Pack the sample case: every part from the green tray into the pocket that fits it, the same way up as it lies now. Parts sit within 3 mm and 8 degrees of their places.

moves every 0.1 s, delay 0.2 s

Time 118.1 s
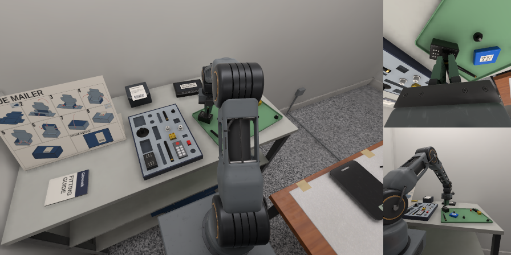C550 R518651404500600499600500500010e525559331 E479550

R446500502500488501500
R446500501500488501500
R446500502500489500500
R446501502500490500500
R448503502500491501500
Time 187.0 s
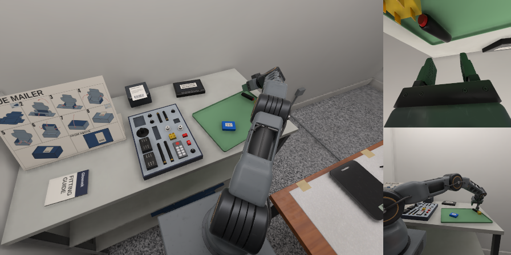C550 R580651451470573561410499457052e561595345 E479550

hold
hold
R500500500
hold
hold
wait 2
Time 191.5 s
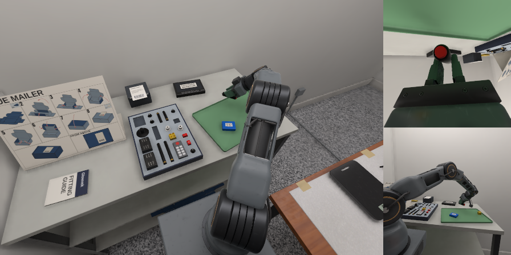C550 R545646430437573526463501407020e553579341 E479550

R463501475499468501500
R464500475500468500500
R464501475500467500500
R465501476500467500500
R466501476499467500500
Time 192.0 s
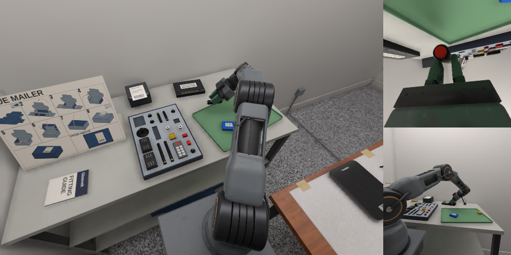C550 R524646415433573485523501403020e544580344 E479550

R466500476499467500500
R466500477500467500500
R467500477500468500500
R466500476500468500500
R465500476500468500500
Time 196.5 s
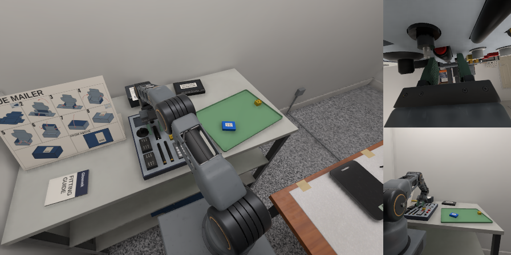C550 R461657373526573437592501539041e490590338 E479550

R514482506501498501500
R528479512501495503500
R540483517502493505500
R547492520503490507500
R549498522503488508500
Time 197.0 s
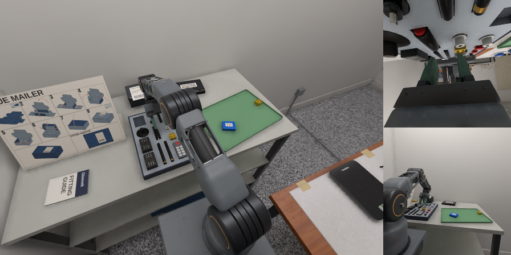C550 R469649377527575439590503544041e494584338 E479550

R550500522504486508500
R550501522504485508500
R550501522504484508500
R549501523505482508500
R549501523505481508500
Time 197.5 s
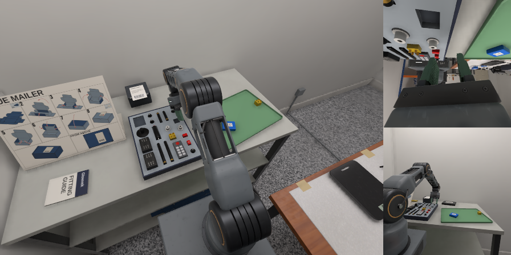C550 R497648389528583451575513565041e507575339 E479550

R550501522505480508500
R551501523505479507500
R551500523506478506500
R549500523506478505500
R550500523505478504500
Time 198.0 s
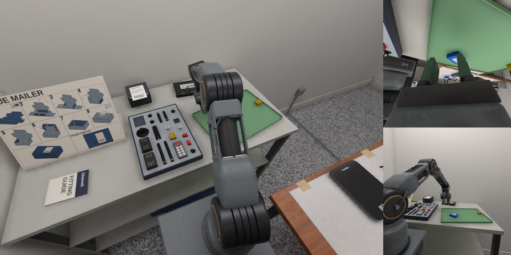C550 R525649402529591470543516589041e520571340 E479550

R550501524505478504500
R550501524505479503500
R550500523505479501500
R549500523505480500500
R549500523504481500500
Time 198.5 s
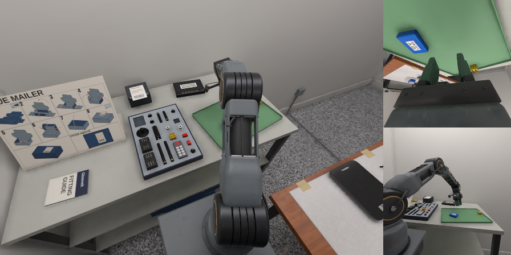C550 R552649415530595490503509600041e532571340 E479550

R550500523504482500500
R549501522504484499500
R549501522504486498500
R546503521503488498500
R538505517502491499500
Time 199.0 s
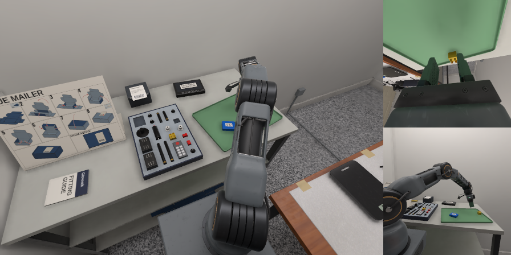C550 R580649427531595508469502595041e545578343 E479550

R529507514502494499500
R518508509
R509508505
R503505502
R501504501
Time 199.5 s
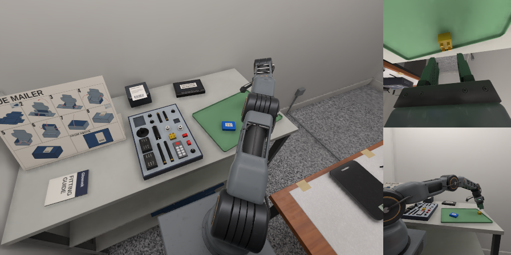C550 R596652435531594514458501591041e554595347 E479550

hold
R500501500
hold
hold
hold
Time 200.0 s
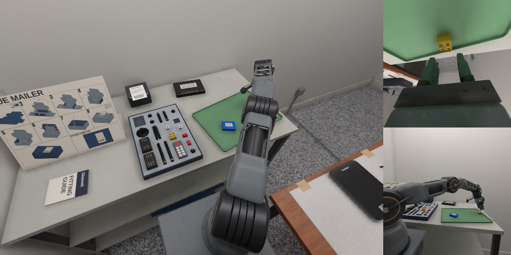C550 R597654435531594514458500591041e555598348 E479550

R500500500
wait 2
R500505500
R500510500
R500515500500499500500
R500517500
R500514500
R500509500
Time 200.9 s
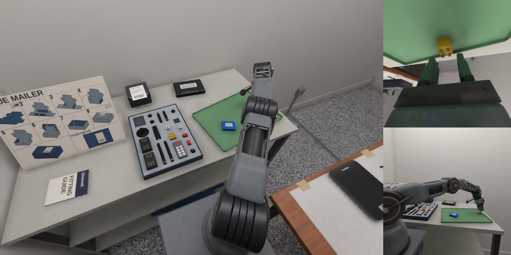C550 R597658435531594514457500590041e555599348 E479550

hold
hold
R500500500
hold
R500500500500500500460
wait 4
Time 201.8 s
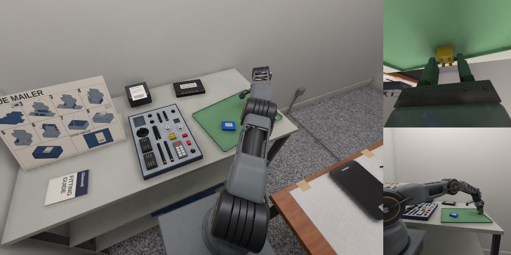C550 R597662435531594515457500590041e555600349 E479550

hold
hold
hold
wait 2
R500497500
R500491500
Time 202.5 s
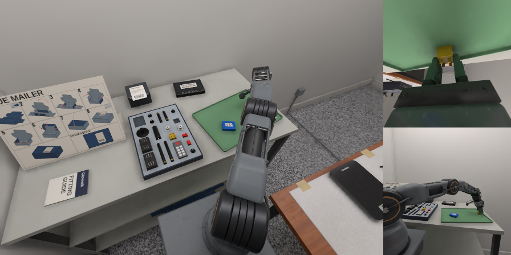C550 R597662435531594515457500590027e555600349 E479550

R498482500
R490471497500502500500
R480464493500506500500
R466471487500511500500
R455485483500515500500
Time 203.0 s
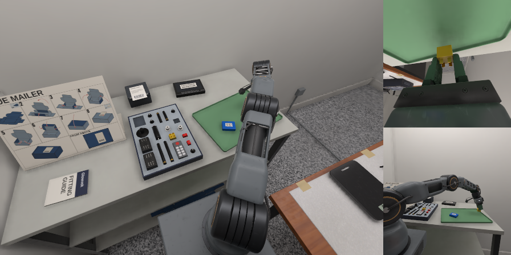C550 R594652434531594514459500591027e554595347 E479550

R450494482500518500500
R448498481499520501500
R448500480499522501500
R448501480499524500500
R448501480500526500500
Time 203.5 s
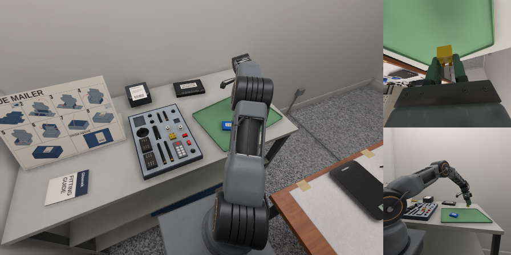C550 R569646424534594503490500600027e541576342 E479550

R448501481500527500500
R448500481499527501500
R447501481499527501500
R447501481499527500500
R447500481500526500500
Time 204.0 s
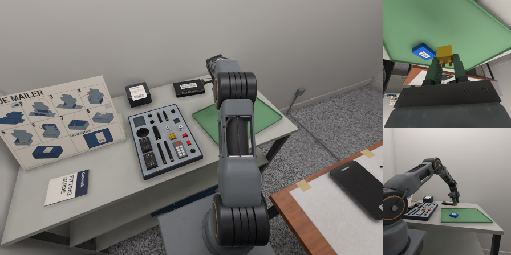C550 R540646413532594487539500592027e529570340 E479550

R447500481500525500500
R446500480499525501500
R446501481499523501500
R447502482500520501500
R449504482500517501500
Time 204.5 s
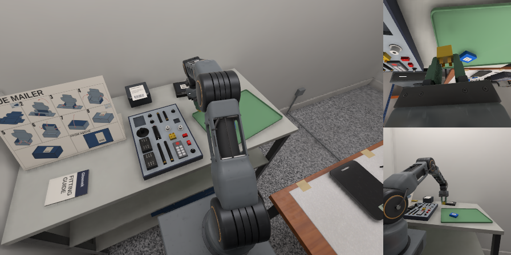C550 R510646402522594473578500563027e518569338 E479550

R452506483499515501500
R462510487499510500500
R475513492500505500500
R486513496
R494510499
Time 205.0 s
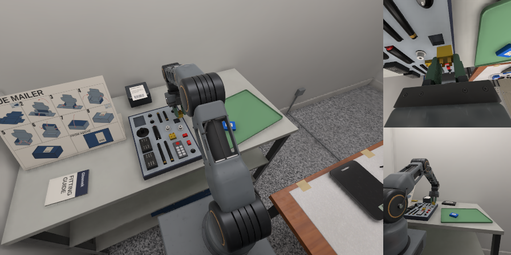C550 R486649393515593468591500541027e508570336 E479550

R498506500
R499503500
R500502500
hold
hold
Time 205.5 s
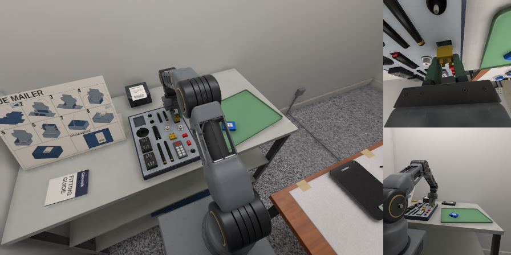C550 R484653392514594468592500540027e506572337 E479550

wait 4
R500501500
R500503500
R500505499
R500506499
R500506500
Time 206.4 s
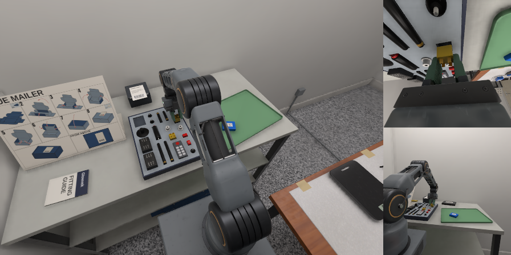C550 R484654392514594468592500540027e506572337 E479550

R500506500
R500505500
R500505500
R500505500
R500503500
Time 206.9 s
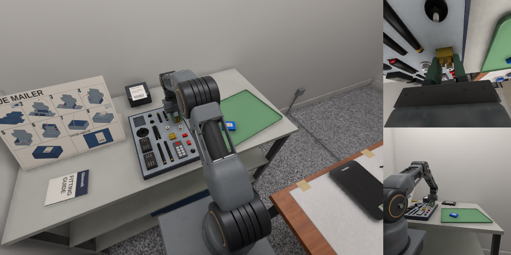C550 R484657392514594468592500540027e505574338 E479550

hold
hold
R500500500500500500538
hold
hold
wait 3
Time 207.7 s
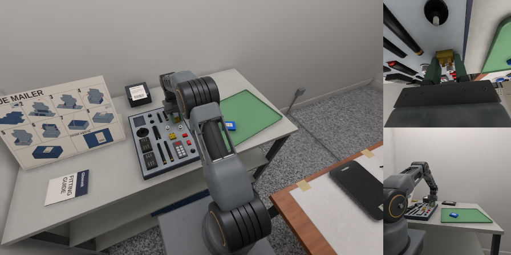C550 R484658392514594468592500540035e505574338 E479550

hold
hold
R500498500
R500492500
R503486500500499501500
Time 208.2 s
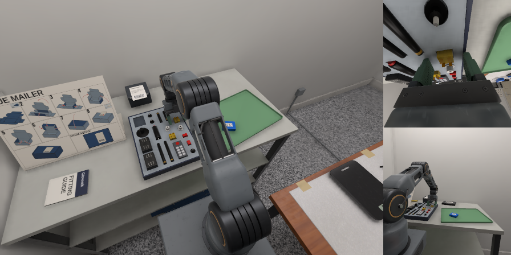C550 R484658392514594468592500540065e505574338 E479550

R516481499501496502500
R530480499501491504500
R542487499503483507500
R547497498504477509500
R547500498505474510500
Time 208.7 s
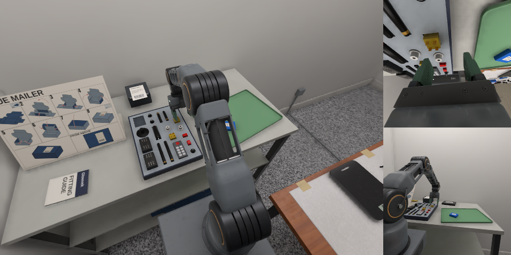C550 R493650392512595471587504550065e510568335 E479550

R545500499506472510500
R544499499506471508500
R544500499507470507500
R545500499507470507500
R547500498507472505500
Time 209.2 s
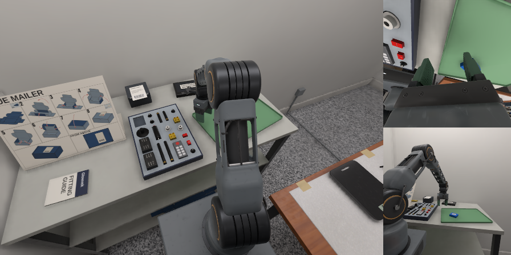C550 R519650391506599486548509587065e523557328 E479550

R546501498506476504500
R541503498505481503500
R532506499503489501500
R522509499502495500500
R512510500
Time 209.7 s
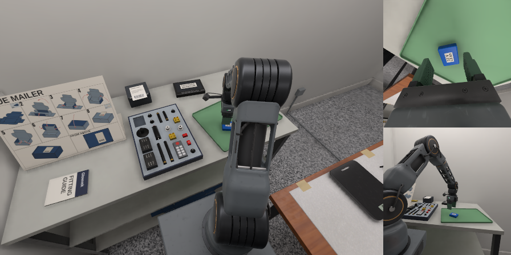C550 R543651391500600499505501600065e535552322 E479550

R505507500
R501505500
hold
R500502500
R500501500
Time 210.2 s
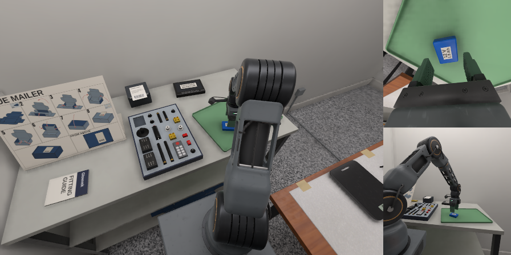C550 R548655391500600500503500600065e538554324 E479550

hold
hold
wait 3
R500505500
R500511500
R500516500
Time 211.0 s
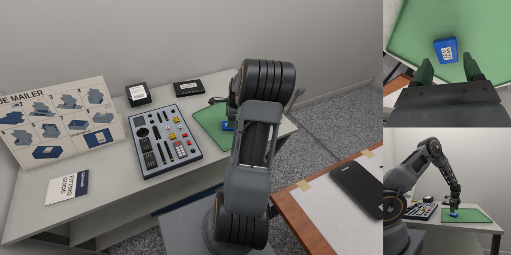C550 R548656391500600500503500600065e538554324 E479550

R500518500
R500515500
R500510500
R500505500
hold
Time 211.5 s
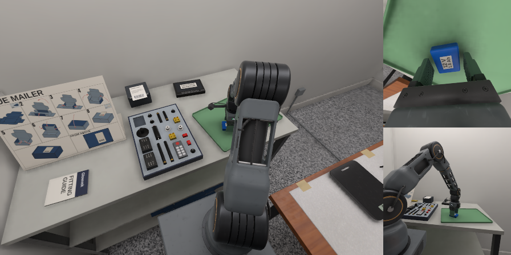C550 R548664390500600500503500600065e538557328 E479550

hold
R500500500500500500460
R500500500500500500460
R500500500500500500460
hold
R500500500500500500460
R500500500500500500460
R500500500500500500490
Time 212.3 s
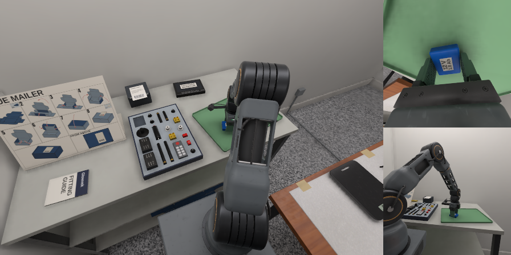C550 R548665391500600500503500600052e538558329 E479550

R500500500500500500490
R500499500500500500490
hold
R500497500
R500491500
R498483500
R491472500500502500500
R482465501499504500500
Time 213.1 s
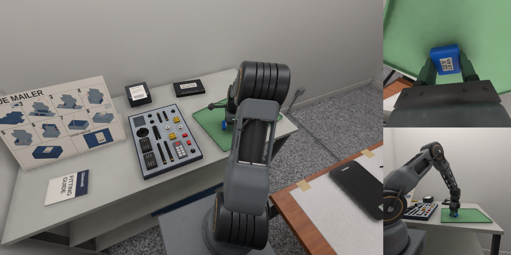C550 R548663390500600500503500600051e538557328 E479550

R468471501499507500500
R455483502500510500500
R449493502500513500500
R448498502500514500500
R448500502500516501500
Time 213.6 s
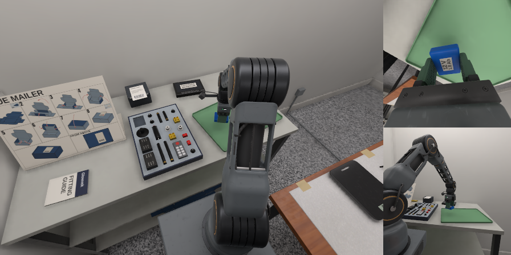C550 R533649391500600500514500599051e532551321 E479550

R448500502500517501500
R448500502500518500500
R448500502500519500500
R448500502500519501500
R448500502500519501500
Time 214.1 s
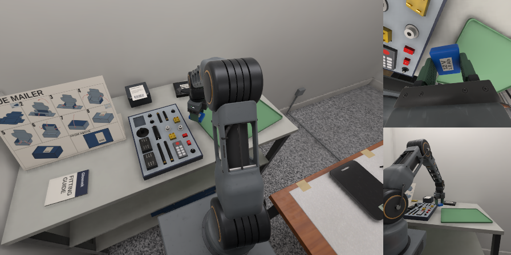C550 R504648392501600500544500590051e520553322 E479550

R448500502501519500500
R448500502501518500500
R448500502500518501500
R449500502500517501500
R449500502500515500500
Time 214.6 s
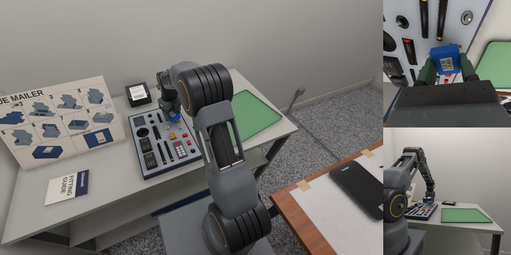C550 R475648392501600500573499568051e507559325 E479550

R448500502500514500500
R451504502500512501500
R456507502500509501500
R467510501500506500500
R479513501
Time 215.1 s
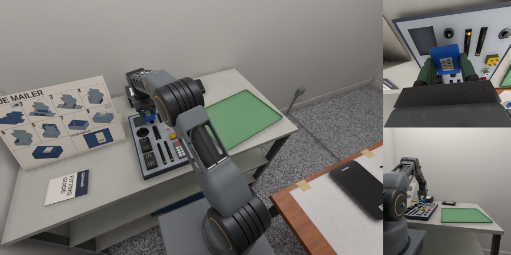C550 R447649393501600499589500545051e493571329 E479550

R490511501
R496508500
R499505500
hold
R501501501
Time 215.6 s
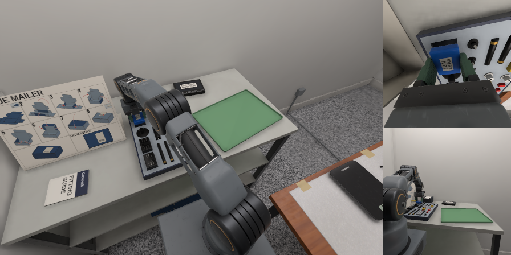C550 R436655393501600499592499540051e486580331 E479550

hold
R500500500
hold
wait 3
R500501500
R500503500
